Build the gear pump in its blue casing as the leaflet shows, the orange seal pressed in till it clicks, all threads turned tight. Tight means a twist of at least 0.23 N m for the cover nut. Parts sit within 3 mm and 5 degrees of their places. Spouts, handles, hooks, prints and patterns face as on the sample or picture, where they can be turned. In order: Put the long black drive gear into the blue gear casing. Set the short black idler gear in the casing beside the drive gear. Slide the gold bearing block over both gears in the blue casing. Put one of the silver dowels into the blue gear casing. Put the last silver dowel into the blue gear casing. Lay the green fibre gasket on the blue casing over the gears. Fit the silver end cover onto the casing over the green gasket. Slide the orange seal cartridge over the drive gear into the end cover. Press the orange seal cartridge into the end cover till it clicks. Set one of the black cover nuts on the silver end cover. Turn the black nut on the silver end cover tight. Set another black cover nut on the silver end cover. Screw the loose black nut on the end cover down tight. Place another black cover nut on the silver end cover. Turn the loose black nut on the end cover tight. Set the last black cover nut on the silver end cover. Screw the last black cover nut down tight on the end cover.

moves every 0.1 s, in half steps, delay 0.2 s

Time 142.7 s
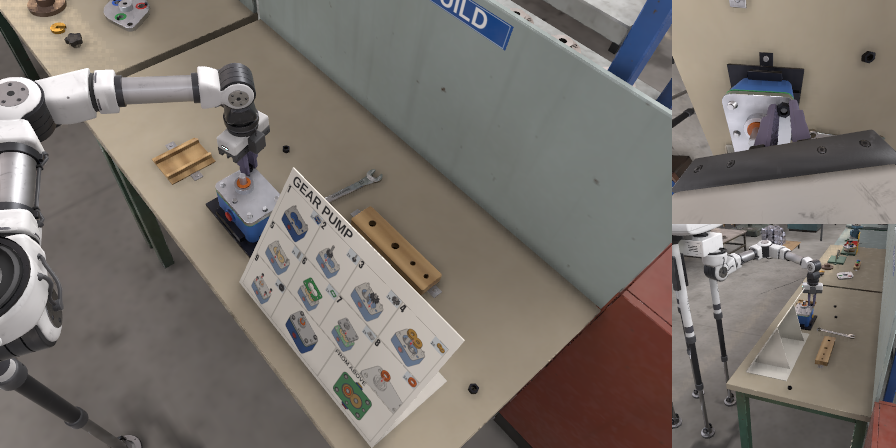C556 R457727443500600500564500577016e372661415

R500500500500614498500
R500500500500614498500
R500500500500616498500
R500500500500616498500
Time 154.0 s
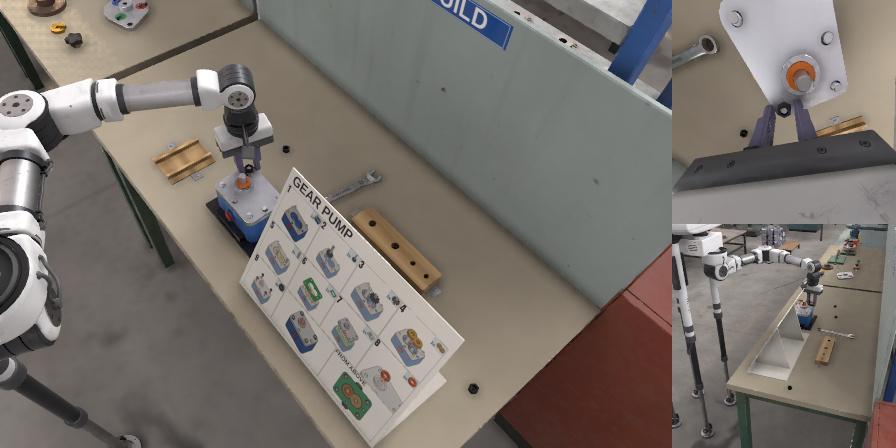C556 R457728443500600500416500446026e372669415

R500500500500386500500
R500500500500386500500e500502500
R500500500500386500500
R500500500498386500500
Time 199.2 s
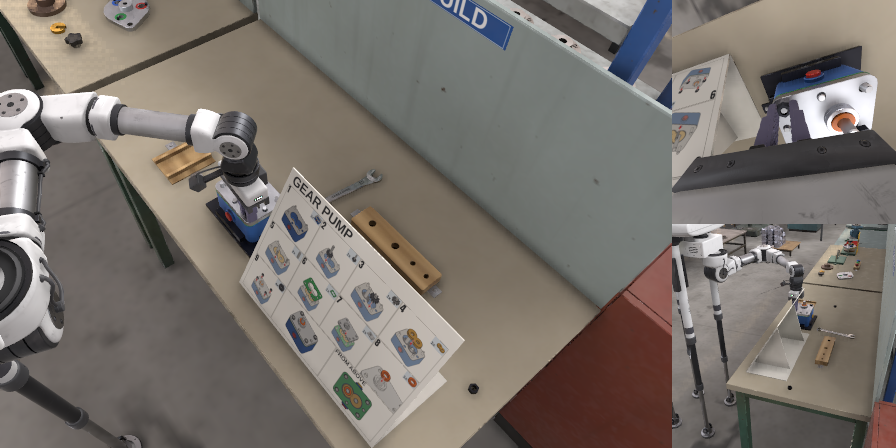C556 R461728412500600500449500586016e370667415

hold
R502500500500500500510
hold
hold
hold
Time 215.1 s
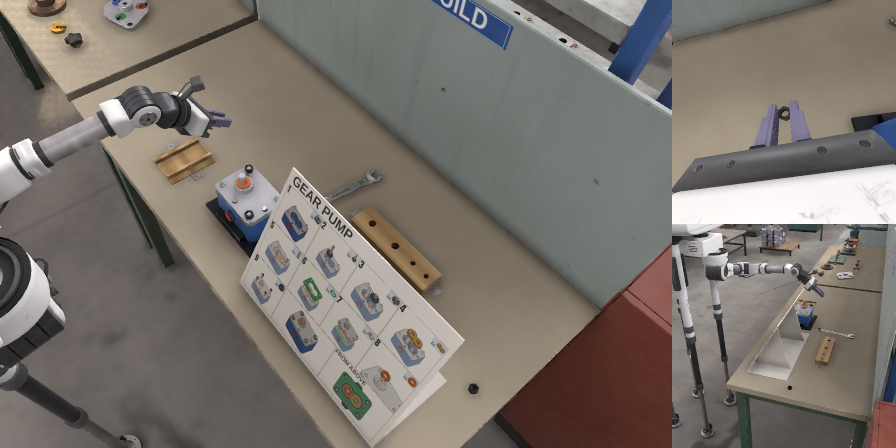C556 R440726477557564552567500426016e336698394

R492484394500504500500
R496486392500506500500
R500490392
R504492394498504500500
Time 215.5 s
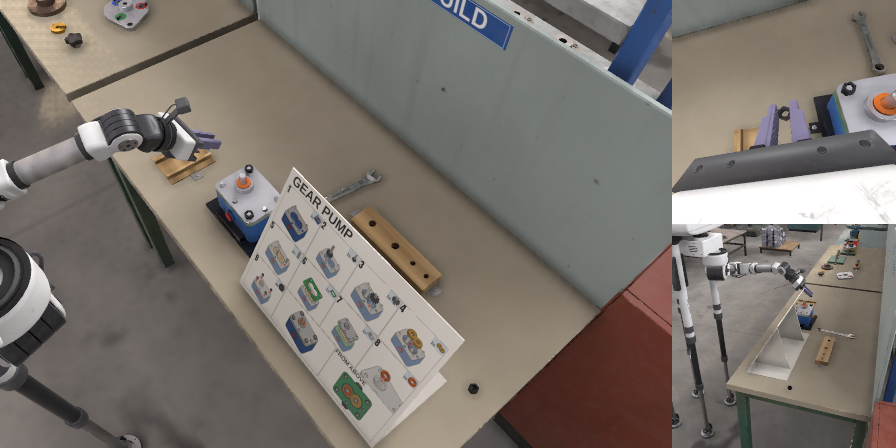C556 R438722458558564550566500425016e327699384

R510494404498504500500
R511498418
R512502442
R509502464500502500500
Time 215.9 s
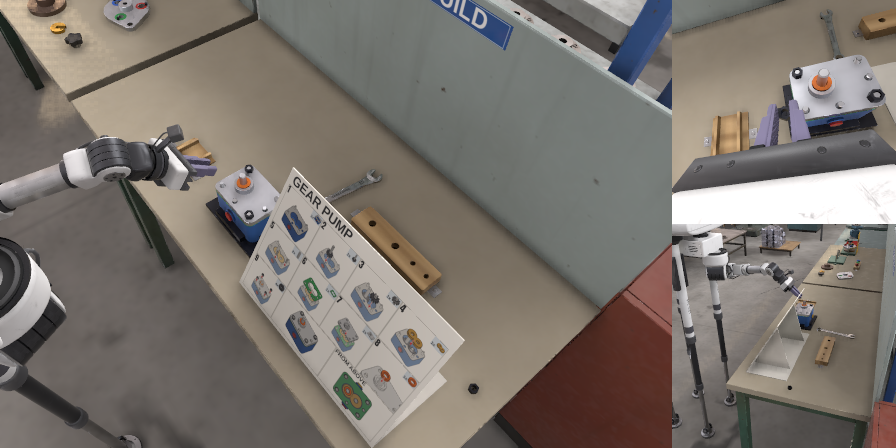C556 R439720435559564549563500423016e321702376

R505502482
hold
hold
hold
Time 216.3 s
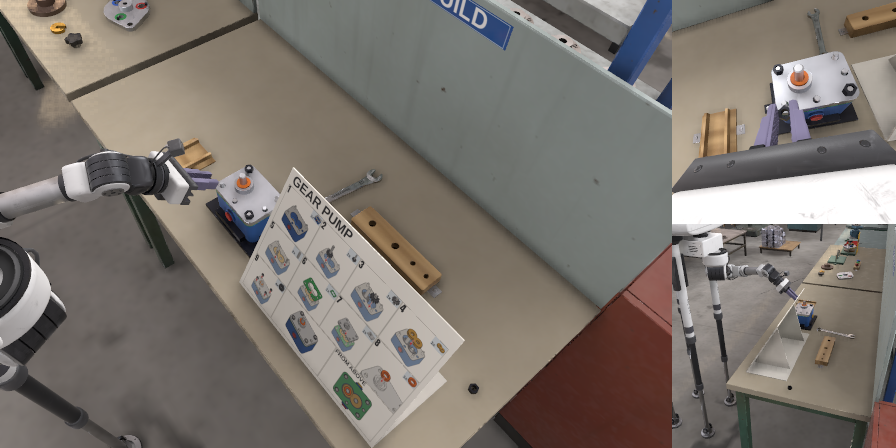C556 R440720428560564548563500422016e321703374

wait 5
R506504506
R512508510
R515510515500500502500
R517510515
R515510515
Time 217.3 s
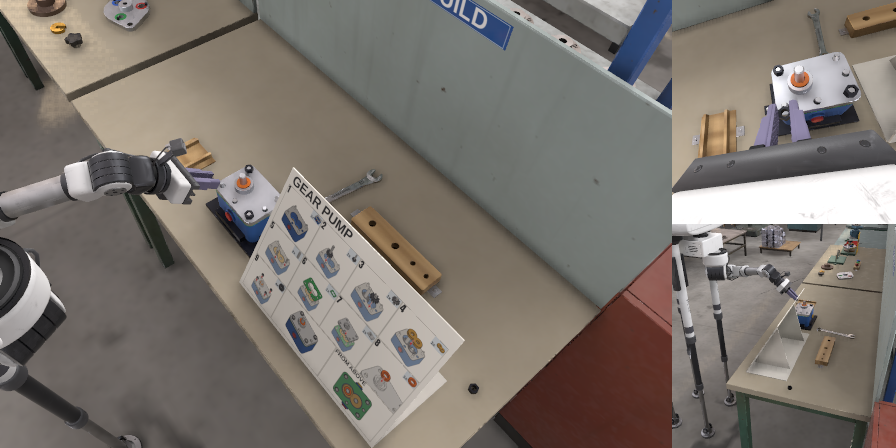C556 R441721430560564548562500422016e322704375

R513512513
R508514508
R504514504
hold
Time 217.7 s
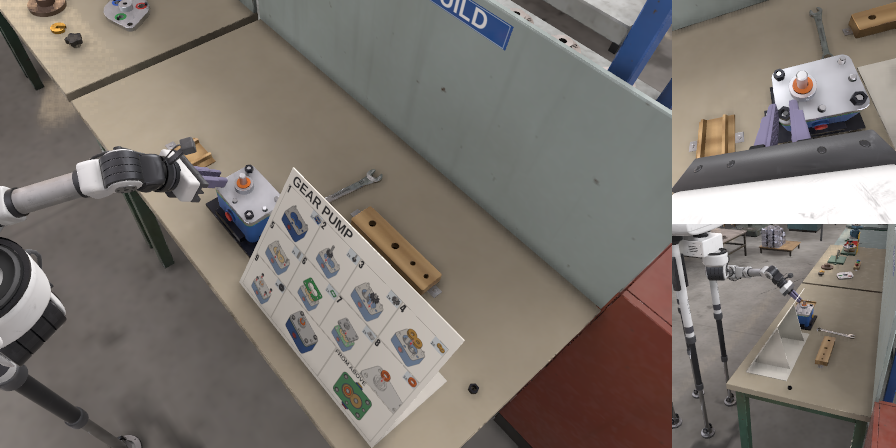C556 R444723432559565548563500422016e325705379

hold
R500502500500500502511
hold
hold
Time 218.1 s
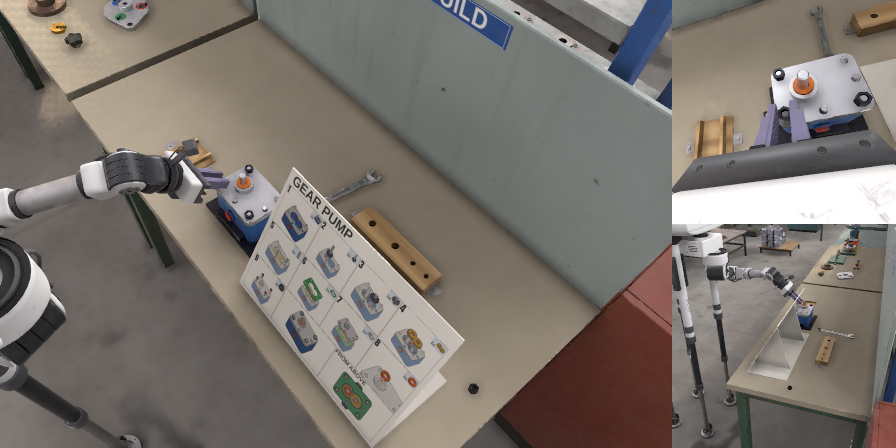C556 R445725433559565548562500422016e326706379

hold
R500500500500500502500
R498502500492500512500
R498502500481500523500
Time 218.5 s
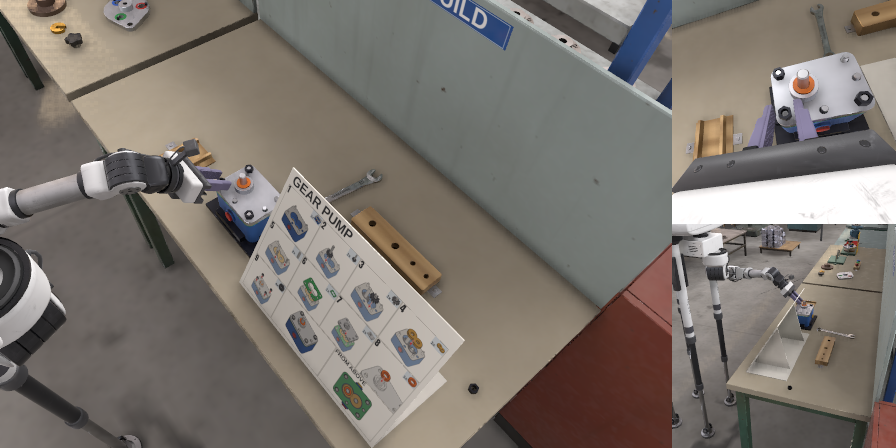C556 R445725433559565548563501422027e326706379

R498502500475500531500
R498500498473500533500
R498500498475500533500
R498502498475500533500
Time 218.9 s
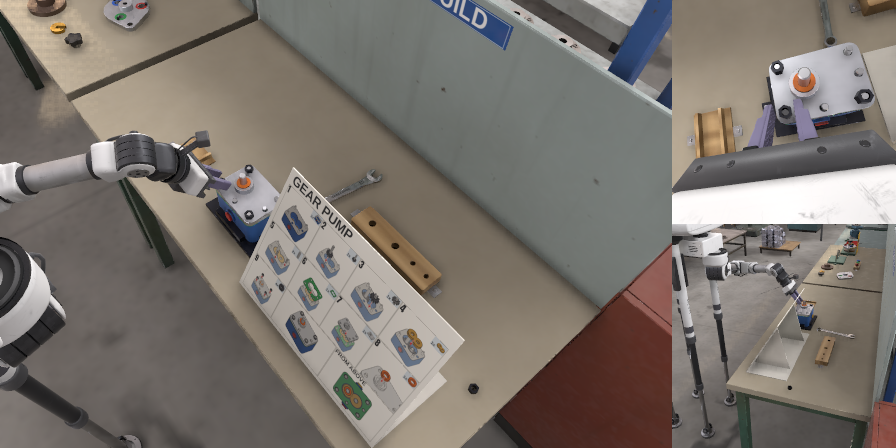C556 R445726433549577540562501422027e329697388

R496504500475500531500
R496502500475500531500
R496504498475500531500
R498506498475500533500
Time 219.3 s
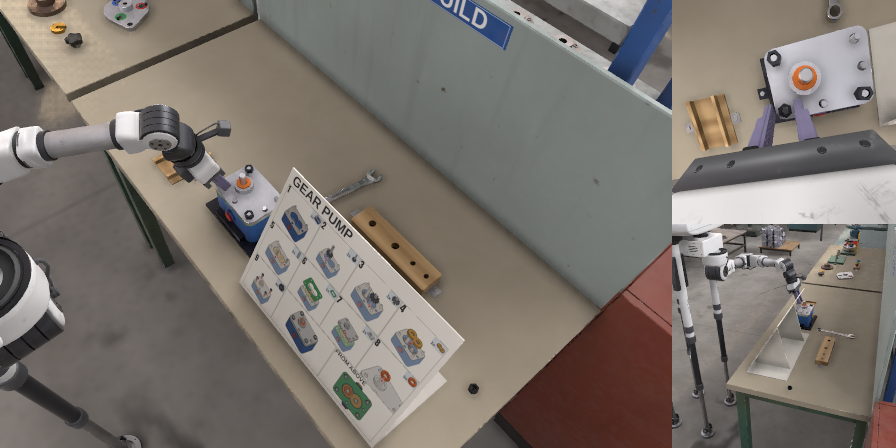C556 R444726433528593523563500422027e339684400

R498508498475500533500
R498506498475494529500
R498504500483462517500
R498500500492426508500
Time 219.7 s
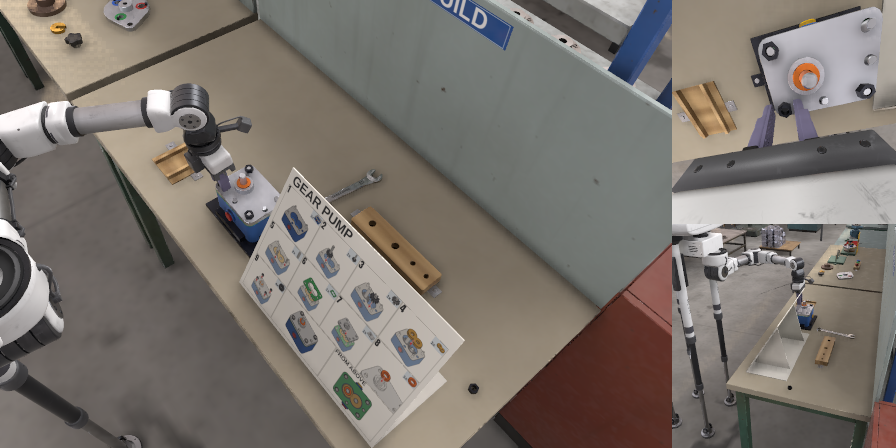C556 R444727432508599507562500422027e351676408

R498500500498404502500
R498500500500400500500e502500500
R500500500500400500500
R500500500500402500500
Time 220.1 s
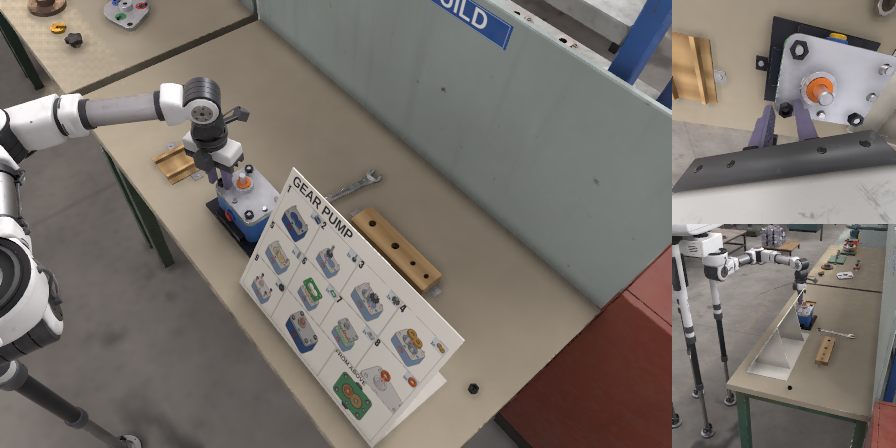C556 R443727432500600500593500463027e356673410

R500500500500402500500e498500500
R500500500500400502500
R500500500498400502500
R500500500500402500500e500502502
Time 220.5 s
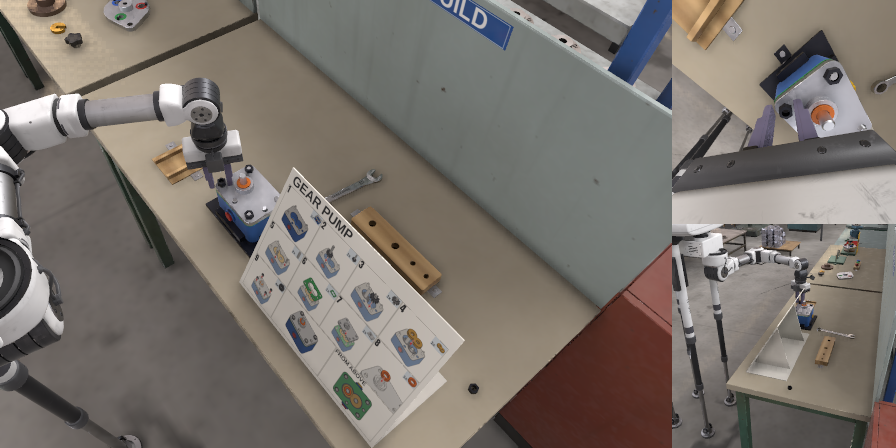C556 R443727432500600500597500523027e356673410

R500500500500402500500
R500500500500408500500
R500500500500438500500
hold
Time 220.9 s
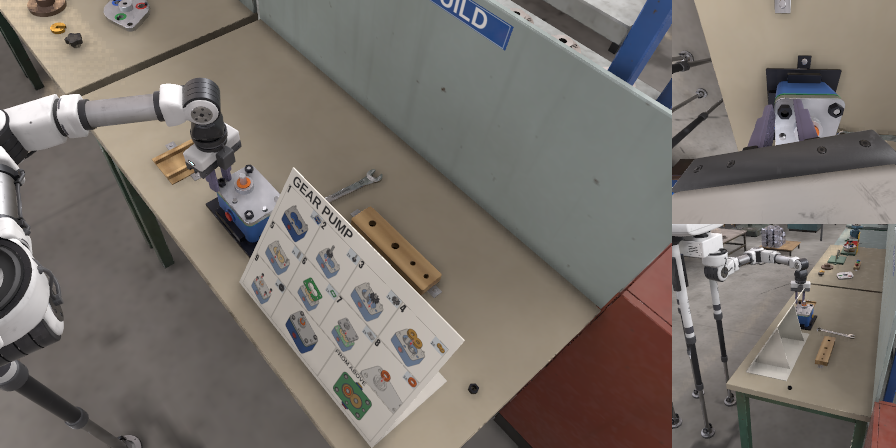C556 R443727432500600500553500585027e356674410

hold
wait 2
R502498500500500500485
R504498498500508500500
R504498498500544500500
